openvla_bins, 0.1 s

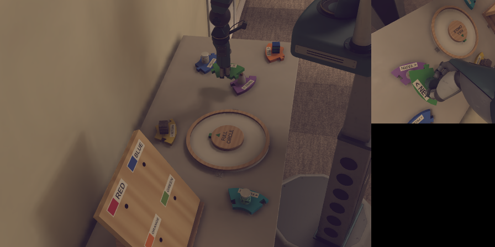R 161 -234 1716, 17 15 98, -7 99 -14, 22, tips 13 31 124, 22 67 97, 5 71 102. Base. Camera 2039, -9 -71 -70

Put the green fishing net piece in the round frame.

120 142 114 125 106 107 20 128 128 128 128 128 128 128 128 128 128 128 128
